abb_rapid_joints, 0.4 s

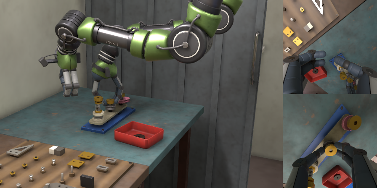R joints -20 19 65 14 -57 150, 570 -27 75, -12 -13 -98, -69 -70 17, 24, tips 0 -21 146, 12 20 147, -12 20 147. L joints 3 13 86 29 -71 131, 600 199 154, 0 0 -100, 73 -68 0, 19, tips 0 19 130, 12 -17 130, -12 -17 131. Torso joints 829. Base. Camera -99 1277 560, 37 -88 -30, -92 -39 2
T_ROB_R: MoveAbsJ [-20.4,19.1,65.5,14.0,-57.5,150.3], vmax, fine, tool0;
T_ROB_R: g_MoveTo 23.6;
T_ROB_R: Set_thumb [0.0,-20.6,146.2];
T_ROB_R: Set_index [11.5,19.9,146.7];
T_ROB_R: Set_middle [-11.5,20.2,147.2];
T_ROB_L: MoveAbsJ [3.1,13.1,85.6,29.2,-70.8,131.2], vmax, fine, tool0;
T_ROB_L: g_MoveTo 18.5;
T_ROB_L: Set_thumb [0.0,18.5,129.5];
T_ROB_L: Set_index [11.5,-16.9,130.3];
T_ROB_L: Set_middle [-11.5,-17.3,130.5];
Set_torso [829.1];
Set_base [0.0,0.0,0.0];

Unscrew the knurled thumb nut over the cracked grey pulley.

T_ROB_R: MoveAbsJ [-20.4,18.9,65.7,14.0,-57.5,150.4], vmax, fine, tool0;
T_ROB_R: g_MoveTo 3.4;
T_ROB_R: Set_thumb [0.0,22.0,115.6];
T_ROB_R: Set_index [11.5,-15.3,127.7];
T_ROB_R: Set_middle [-11.5,-15.9,127.1];
T_ROB_L: MoveAbsJ [3.1,13.0,85.7,29.1,-70.8,131.3], vmax, fine, tool0;
T_ROB_L: g_MoveTo 18.9;
T_ROB_L: Set_thumb [0.0,18.8,129.6];
T_ROB_L: Set_index [11.5,-17.5,130.0];
T_ROB_L: Set_middle [-11.5,-17.1,130.1];
Set_base [-0.1,-0.1,0.0];
